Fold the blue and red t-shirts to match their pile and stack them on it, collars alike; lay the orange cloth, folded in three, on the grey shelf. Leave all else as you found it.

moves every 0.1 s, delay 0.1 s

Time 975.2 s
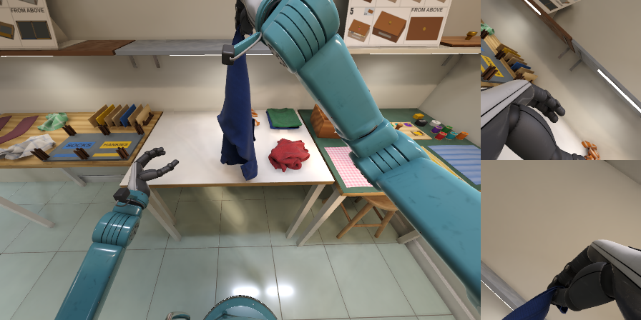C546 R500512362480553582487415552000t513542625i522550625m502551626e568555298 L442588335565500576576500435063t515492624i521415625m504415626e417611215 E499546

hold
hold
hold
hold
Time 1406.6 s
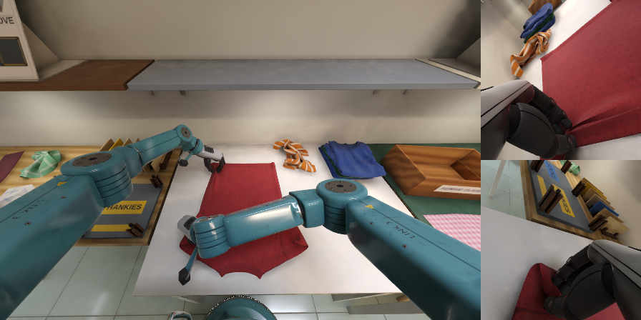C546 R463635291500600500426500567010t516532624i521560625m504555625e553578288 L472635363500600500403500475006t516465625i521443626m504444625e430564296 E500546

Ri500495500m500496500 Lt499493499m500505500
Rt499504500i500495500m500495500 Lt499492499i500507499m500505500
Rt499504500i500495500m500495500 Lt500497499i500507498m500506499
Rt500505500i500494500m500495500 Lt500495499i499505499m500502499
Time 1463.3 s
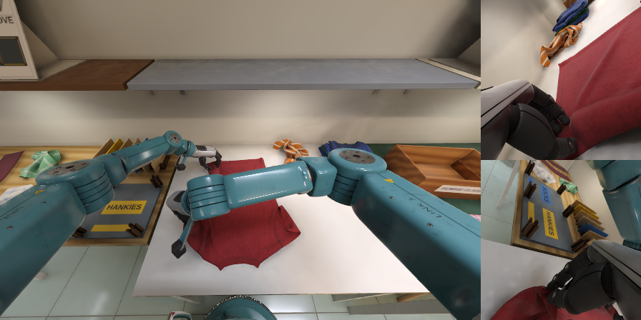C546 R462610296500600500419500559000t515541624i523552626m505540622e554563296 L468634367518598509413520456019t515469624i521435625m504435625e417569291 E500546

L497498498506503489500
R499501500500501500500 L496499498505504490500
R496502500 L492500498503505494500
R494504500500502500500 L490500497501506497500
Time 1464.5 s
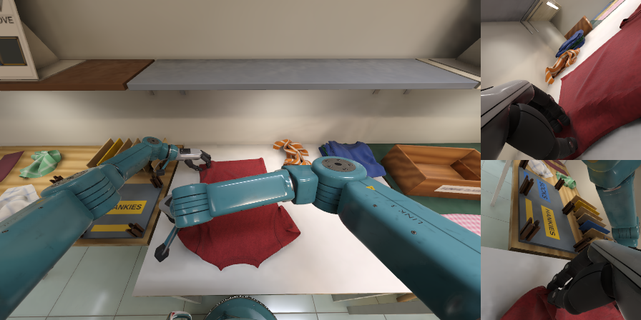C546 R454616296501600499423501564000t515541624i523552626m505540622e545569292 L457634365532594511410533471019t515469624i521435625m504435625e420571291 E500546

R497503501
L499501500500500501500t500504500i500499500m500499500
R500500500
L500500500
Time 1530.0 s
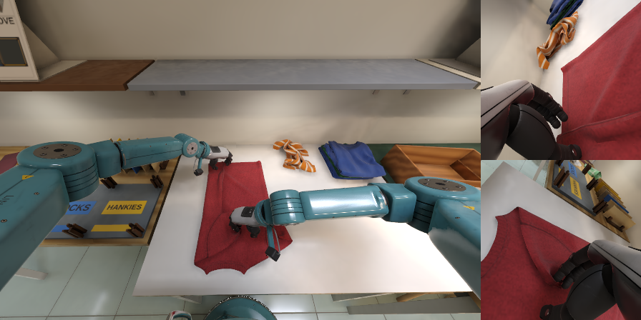C546 R504631295508600496411509546037t515521624i521573625m504573626e594570283 L479631366499598522414511450037t515479624i521427625m504427625e417557295 E500546

R510500499499498498500 L509499505503497496500
R509500499499498498500 L509499505503497497500
R508499499499498497500 L507499505502497497500
R507499500499498497500 L506499505502497496500
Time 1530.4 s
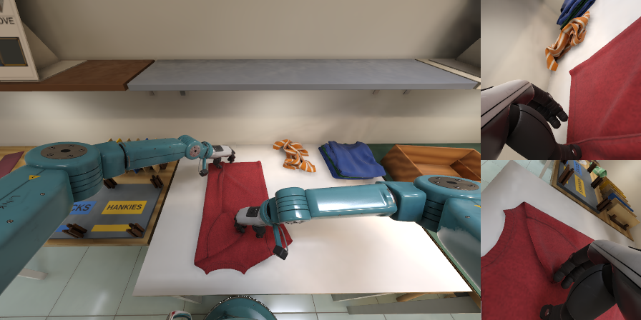C546 R508631294511599495410512543037t515521624i521573625m504573626e596568283 L483631369504597525417517447037t515479624i521427625m504427625e419558295 E500546

R507499500499498498500 L506499503502497496500
R507499500499499498500 L506499502503496497500
R506497500499498498500 L506497502503496497500
R506497500499498498500 L506496502502497497500
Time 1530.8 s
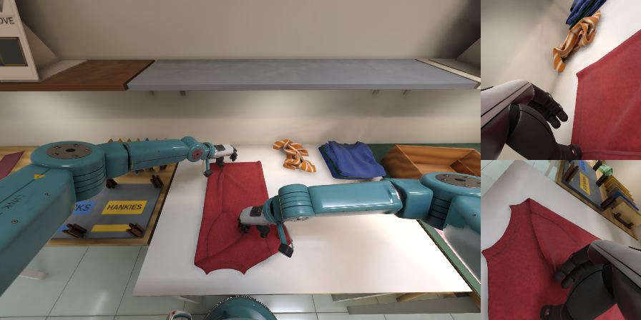C546 R511631294514599494410516540037t515521624i521573625m504573626e598566283 L486630370507595529421523444037t515479624i521427625m504427625e420557296 E500546

L503498501501498498500
R501499500
hold
L500500500
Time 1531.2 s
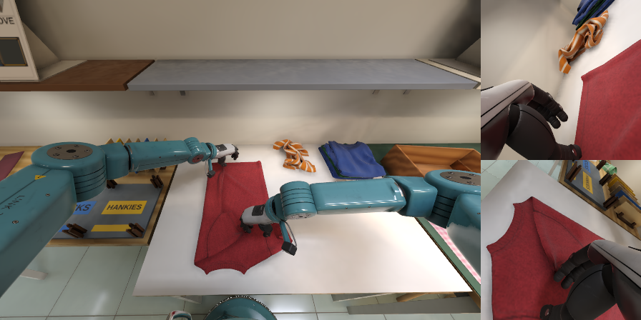C546 R512630294516599493409517539037t515521624i521573625m504573626e598565283 L487629371509595530423526442037t515479624i521427625m504427625e420558295 E500546

Rt500497500i500503500m500503500 L500499500
R501496500t500492500i500508500m500508500 L500496500498501501500e502494503
R502491501501501502500t500491500i500509500m500509500 L500492499495502502500e504488505
R504485503501501504500i500506500 L502487497491503503500e504489504
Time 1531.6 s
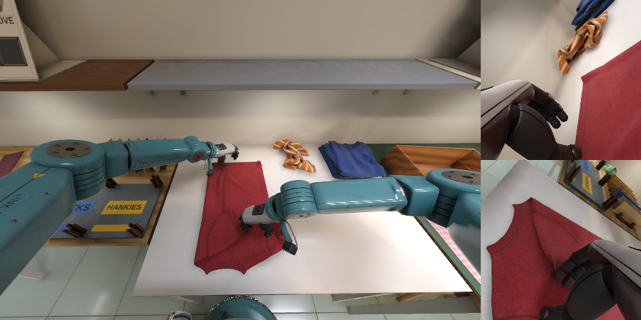C546 R513628294515599494409516539049t515515624i521579625m504579626e599564283 L487627370508596527422523442037t515479624i521427625m504427625e421555296 E500546

R508482504502501505500t500497500 L503483492489504504500
R515482509503502506500e523486487 L506480485488503504500
R521484514504502508500e529485481 L507480479489501504500
R527488519504501509500 L509483475491500503500
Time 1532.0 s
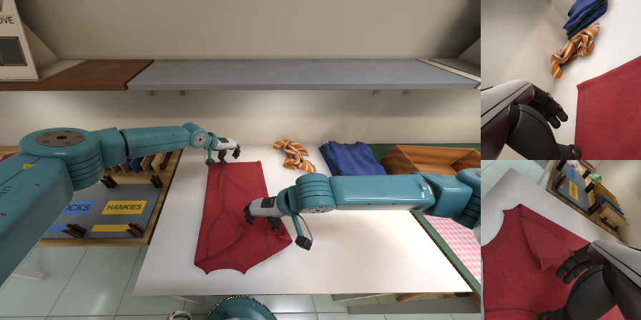C546 R518620298505600498409505542055t515512624i521581625m504582626e609559277 L489620364503599511418509443037t515479624i521427625m504427625e421549298 E500546

R530492521503501508500 L508487474493499502500
R530494524503501507500 L509489473495498501500
R529496526503501507500 L510490472496498500500
R526497527503501508500 L511492469496498500500e496481499
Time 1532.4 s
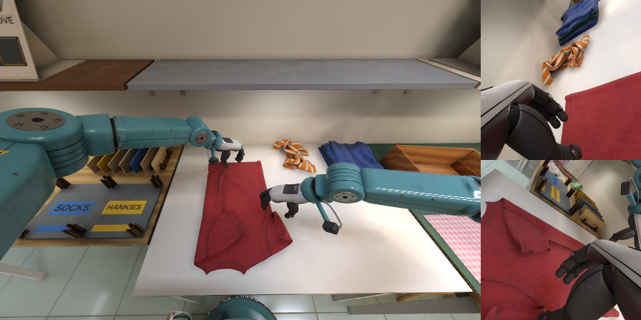C546 R531617308494600503410493543055t515512624i521582625m504582626e619554267 L493615352501600503420503441037t515479624i521427625m504427625e418541298 E500546

R522497528504501508500 L512493467497498501500
R514499527504501508500 L513496465
R507501526504501507500 L512499464499499500500
R501502526504501507500 L512500464499498500500
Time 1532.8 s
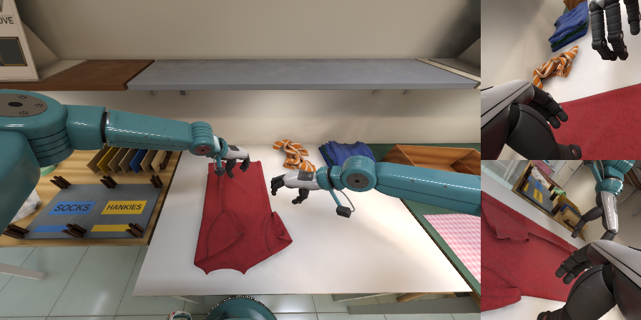C546 R537617320482598509412480543055t515512624i521582625m504582626e621553264 L498613337500600501421501439037t515479624i521427625m504427625e417536297 E500546

R499503525504501507500 L513500463
R500506524504502507500 L513500463
R500508523504502507500 L513500463499499500500e502504501
R498509522504501507500 L513500464e506505502
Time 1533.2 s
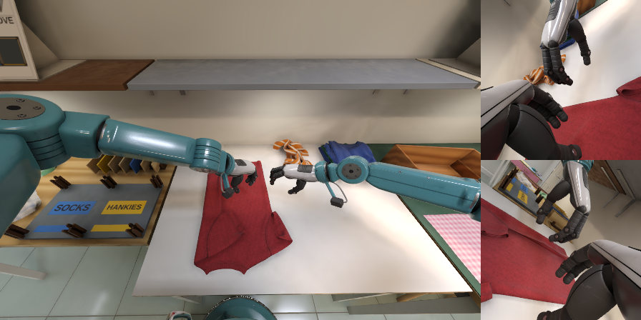C546 R536618331472595514416468544055t515512624i521582625m504582626e618559266 L503612321500600500422500437037t515479624i521427625m504427625e417537297 E500546

R498511522503501506500 L513500464500499500500e507507502
R498512522503501506500 L513500464e509509502
R497513520504501505500 L512501465e511507503
R497511516503501504500 L510501472
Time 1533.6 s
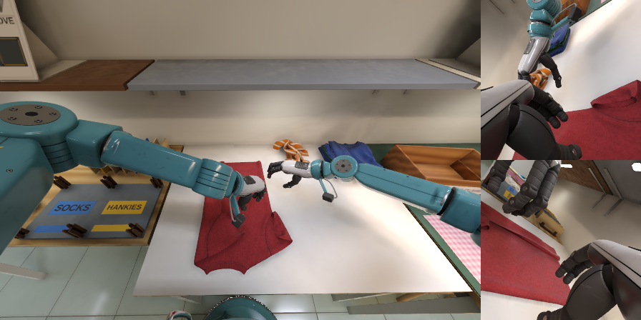C546 R535623340464591519420459543055t515512624i521582625m504582626e613569268 L509613306500600501423500436037t515479624i521427625m504427625e421541298 E500546

R498508511502500503500 L507500480
R499504506 L504500490
hold
hold
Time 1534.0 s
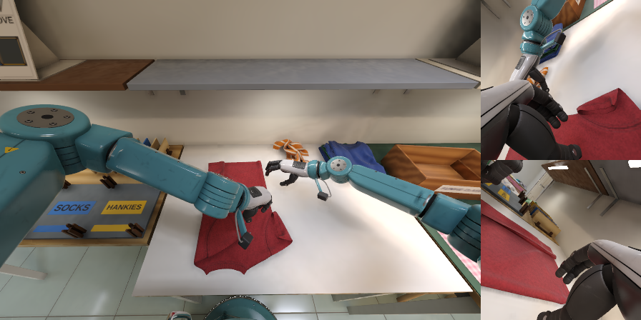C546 R534625343461590521421456542055t515512624i521582625m504582626e610573268 L511613300500600501423500436037t515479624i521427625m504427625e423542299 E500546

L499500500
hold
L501500500500499500500
L507502499
L514504498500498500500
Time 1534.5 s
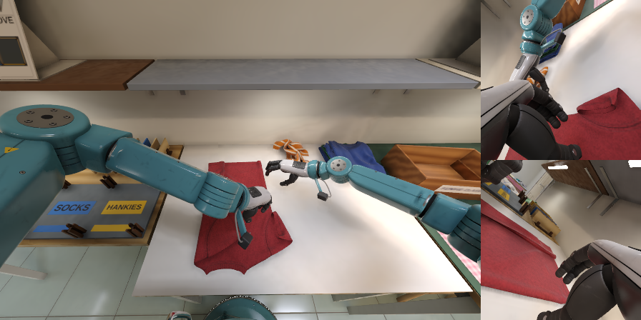C546 R534625343461590521421456542055t515512624i521582625m504582626e610573268 L511613300500600500423500436037t515479624i521427625m504427625e424542299 E500546

L520508496500497500500
L525511494500496500500
L526514494500496500500e530513501
L524516494500497499500e528514499
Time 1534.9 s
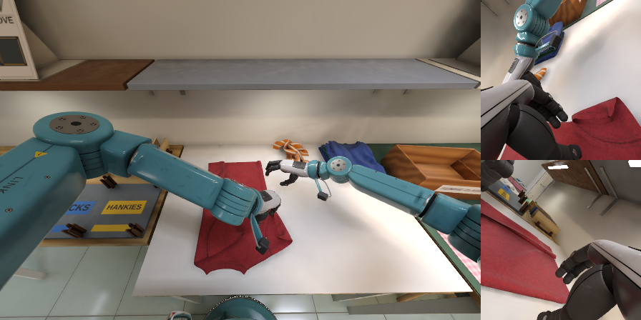C546 R534625343461590521421456542055t515512624i521582625m504582626e610573268 L520617298500600500426500432037t515479624i521427625m504427625e435548300 E500546

L522519494500497499500
L519521494500497500500
L514518496
L509513497501499500500
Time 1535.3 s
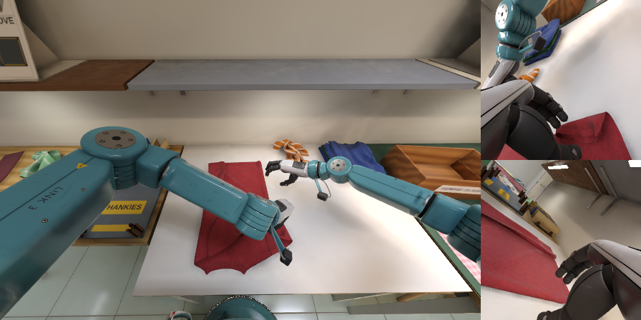C546 R534626343461590521421456542055t515512624i521582625m504582626e610573268 L529625296500600500429500429037t515479624i521427625m504427625e445555298 E500546

L504507498
hold
hold
hold
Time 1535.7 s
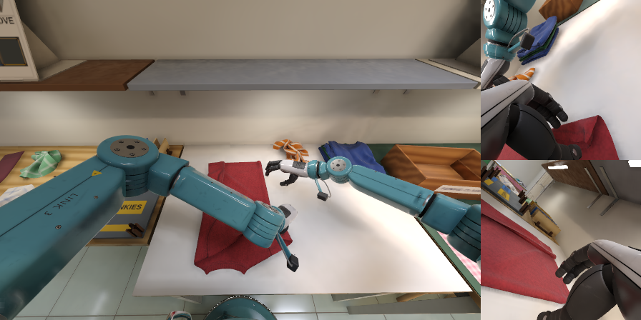C546 R534626343461590521421456542055t515512624i521582625m504582626e610573268 L531628295500600501430500429037t515479624i521427625m504427625e446557298 E500546

L501502499500499500500t500495500i500504500m500504500
L503504497500498500500
L504507495500497500500t500495500i500504500m500504500
L504509495t499500500i501500500m500499500e504514496
L504511496500499500500t500493499i500504500m500502500e502517495
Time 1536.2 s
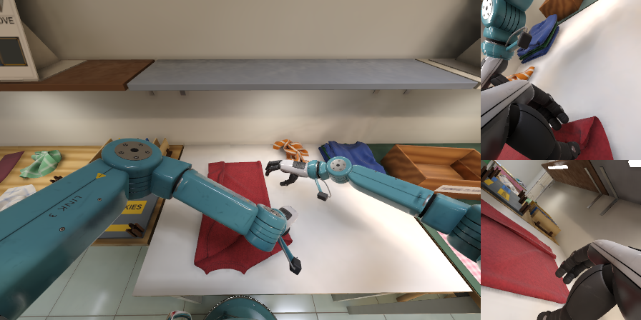C546 R534626343461590521421456542055t515512624i521582625m504582626e610573268 L532630294500600501432500427028t515474624i521431625m504431625e448561297 E500546

L502512497t500499500i500501500e500517495
L501510497t500495499i500503499e499514495
L500507499t501488497i500508498m500505499e498511496
Lt500501500i500500501m500499500e498507497
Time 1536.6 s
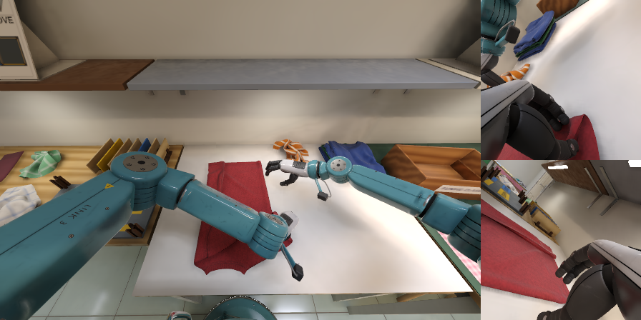C546 R534625343461590521421456542055t515512624i521582625m504582626e610573268 L533634292500600500432500426023t515471624i521434625m504433625e448567294 E500546

L500501500t500499500i500501500m500501500
Lt500499500i500502500m500501500
Lt500498500i500502499
Lt500500501m500501500
Li500499501
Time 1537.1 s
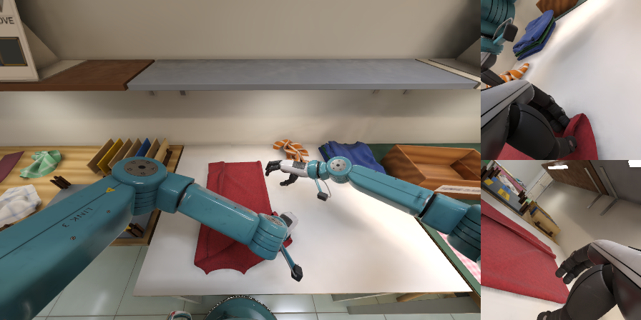C546 R534626343461590521421456542055t515512624i521582625m504582626e610573268 L533635292500600501433500426017t515468624i521437625m504435625e448567294 E500546

Lt500499500i500500501m500501500
Lt501489497i500507499m500504499
Lt502478492i499515495m500509498
Lt503474489i499518493m500510497
Lm500508497
Lt502481491i499514494m500506498
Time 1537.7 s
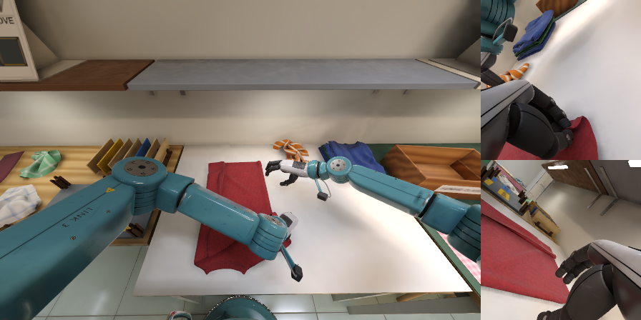C546 R534626343461590521421456542055t515512624i521582625m504582626e610573268 L533635292500600501432500426000t516457621i521443623m504443623e448567294 E500546

Lt502481491i499515494
Lt503480491m500505499
Li500517493m501506498
Lt503479490
Li500518493m501507497
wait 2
Lt503478489i501518492
Lm500507497
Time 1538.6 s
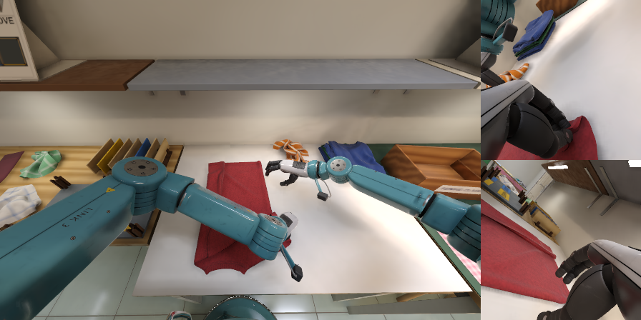C546 R534626343461590521421456542055t515512624i521582625m504582626e610573268 L533635292500600501432500426000t515457622i519443624m505445623e448567294 E500546

hold
Li498518492
Lt502477489
hold
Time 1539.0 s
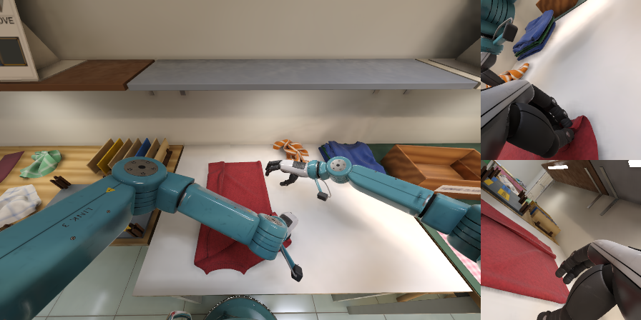C546 R534626343461590521421456542055t515512624i521582625m504582626e610573268 L533635292500600501432500426000t516457622i520443625m504446623e448567294 E500546

Lt503477489i500519492
hold
Lm500506497
hold
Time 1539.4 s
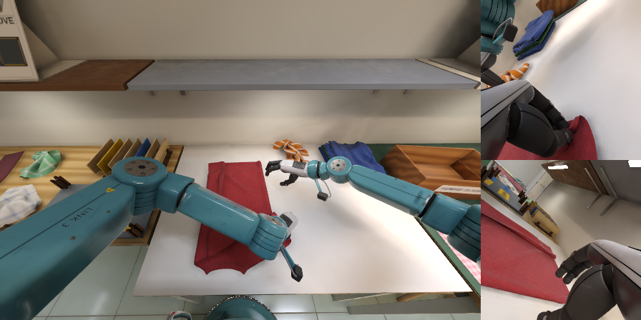C546 R534626343461590521421456542055t515512624i521582625m504582626e610573268 L533635292500600501432500426000t515457622i516443625m504446623e448567294 E500546

hold
R498502499500500501500 L500495501
R496504499501500502500 L500490501
R495505498 L500484501500501500500
R494506498501500502500 L500480502500502500500
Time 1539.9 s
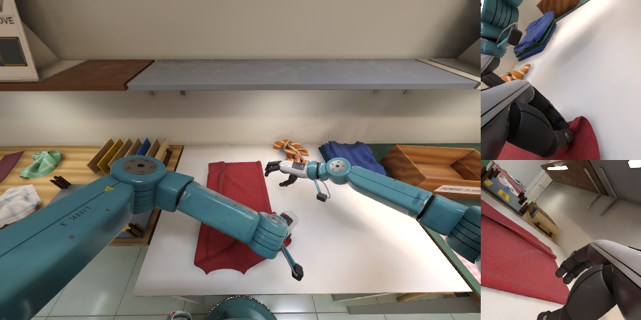C546 R533627343460589521421455542055t515512624i521582625m504582626e609575268 L533632293500600501432500426000t515457622i516443625m504446623e447565295 E500546

R494505498501500502500 L499478502500502500500e496484506
R495505499 L497478502500502500500e494483506
R497504499501500501500 L494479502499503500500e492485505
R497503499 L492480502499504500500e489485505
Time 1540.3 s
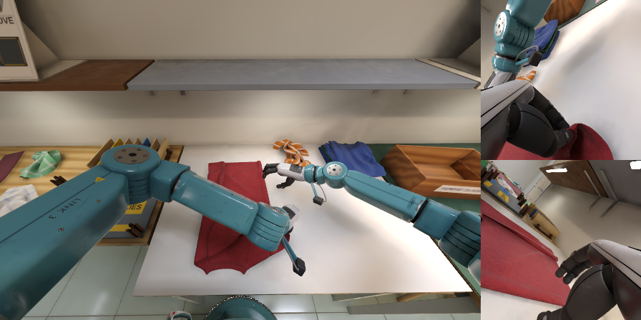C546 R531629342458588522422453542055t515512624i521582625m504582626e608578267 L532622293500600501430500429000t515457622i516443625m504446623e444559297 E500546

R497502499 L491480502500503500500e488485505
R497502500 L491480501500503500500e488485504
R497502500500500501500 L489481502500503500500e486486503
R497502499 L487482502500503500500e484486502
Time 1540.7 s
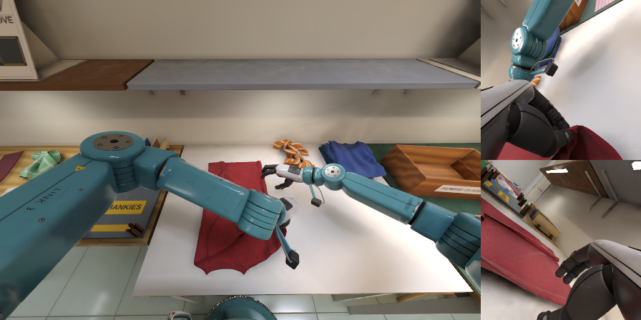C546 R530630342457588523423452541055t515512624i521582625m504582626e607578267 L528614294500600500426500432000t515457622i516443625m504446623e439552299 E500546

R498501499501500501500 L485485502500503500500
R498501500 L485486502500503500500
R498501499 L487489501
L491493501
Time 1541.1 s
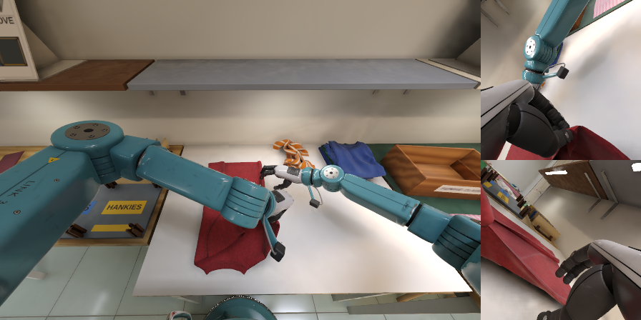C546 R529630342456587524423450541055t515512624i521582625m504582626e606580266 L522607295501600501424501435000t515457622i516443625m504446623e432548299 E500546

L495497501500501501500
hold
hold
hold
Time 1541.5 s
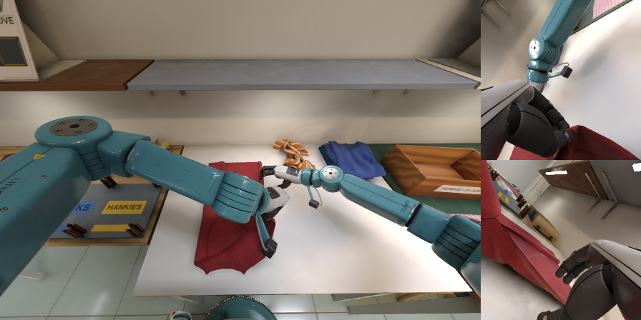C546 R528630342456587524423450541055t515512624i521582625m504582626e607580266 L520606295500600501423500436000t515457622i516443625m504446623e430547299 E500546

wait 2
R497501502
R494501505
R491502507
R489502508500499501500
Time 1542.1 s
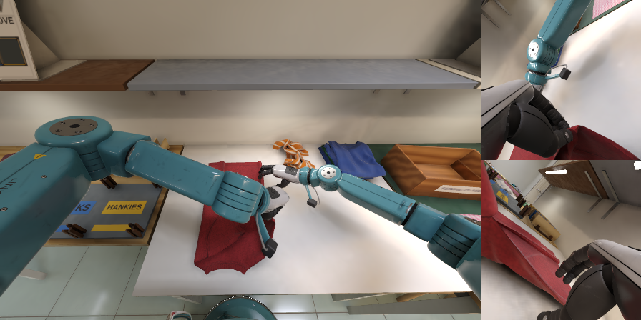C546 R526631343456587523423450541055t515512624i521582625m504582626e604580268 L520606295500600501423500436000t515457622i516443625m504446623e431547299 E500546

R488502508e489501510
R488501508500499500500
R487500507
R487500505
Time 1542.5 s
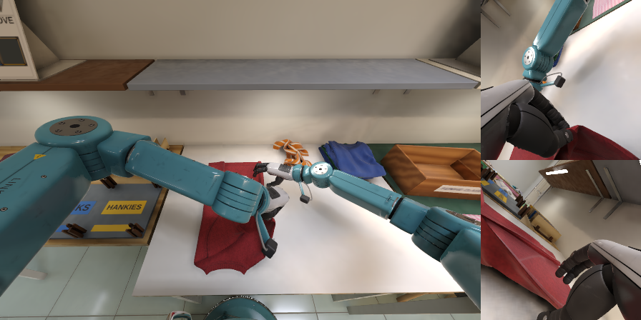C546 R521631347455587523423450540055t515512624i521582625m504582626e600581272 L520606295500600501423500436000t515457622i516443625m504446623e431547299 E500546

R486500505500499500500
R487500506
R488500508501499500500
R491500511500499500500
